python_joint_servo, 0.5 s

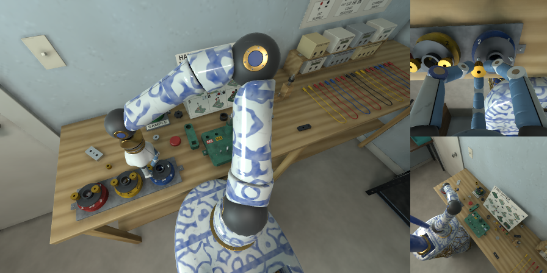R joints 31 38 87 126 -45 60 -156, 331 213 99, 1 0 -100, -54 -84 -1, 18, tips 0 -16 146, 15 8 147, -15 9 146. Torso joints 521. Base. Head -22 55. Camera 7 124 675, 53 -21 -82, -37 -93 0
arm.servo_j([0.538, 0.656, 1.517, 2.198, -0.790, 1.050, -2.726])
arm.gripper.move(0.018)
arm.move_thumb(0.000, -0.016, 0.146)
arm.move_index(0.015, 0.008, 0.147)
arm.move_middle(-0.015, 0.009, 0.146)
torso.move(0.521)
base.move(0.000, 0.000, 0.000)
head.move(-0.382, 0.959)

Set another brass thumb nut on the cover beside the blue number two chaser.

arm.servo_j([0.523, 0.664, 1.489, 2.210, -0.811, 1.028, -2.714])
arm.gripper.move(0.003)
arm.move_thumb(0.000, 0.003, 0.136)
arm.move_index(-0.012, -0.007, 0.128)
arm.move_middle(0.011, -0.006, 0.129)
